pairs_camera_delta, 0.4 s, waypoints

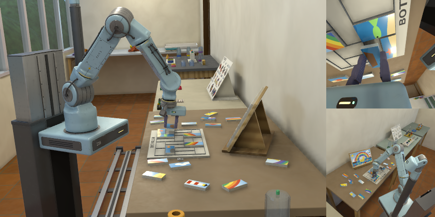R 17 72 1650, -7 94 33, -100 -8 1, 34. Base. Camera 532, -4 -97 -25

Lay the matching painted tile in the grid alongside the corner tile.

position x=-1 y=+4 z=+5 rotation rx=+0.2 ry=-0.6 rz=-0.1 grip=-10 | base forward=+0 left=+0 turn_left=+0.0
